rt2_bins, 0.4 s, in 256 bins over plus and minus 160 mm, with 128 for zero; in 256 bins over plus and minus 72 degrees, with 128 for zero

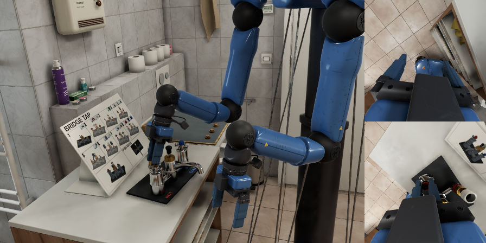R 545 -117 1044, 34 6 -94, 15 -99 0, 20. L 464 215 1002, 20 0 -98, 0 -100 0, 94. Base. Camera 875 862 1564, -39 -85 -36, -90 44 -7

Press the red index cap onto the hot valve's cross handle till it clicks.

0 128 128 122 128 128 128 228 128 128 128 128 128 128 0 128 128 128
